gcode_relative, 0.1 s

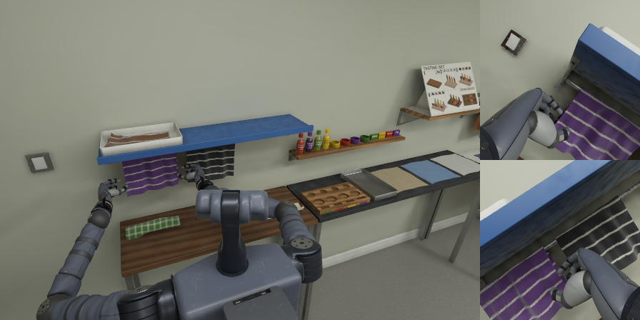R 729 -1 1169, 67 73 -14, 73 -62 30, 17, tips 14 25 124, 15 69 125, 6 44 74, -10 40 66, -21 39 59. L 730 255 1161, 65 -75 -13, -75 -60 -30, 16, tips 15 -25 124, 15 -69 125, 6 -44 74, -10 -40 66, -21 -39 59. Base. Camera -455 174 1816, 83 -32 -45, -37 -93 -1

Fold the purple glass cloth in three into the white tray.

T1 G91 G1 X10.4 Y1.3 Z1.2 A0.3 B-0.3 C-0.3 S16.6
T2 G91 G1 X11.5 Y-2.5 Z0.5 A0.0 B0.0 C0.0 S16.3
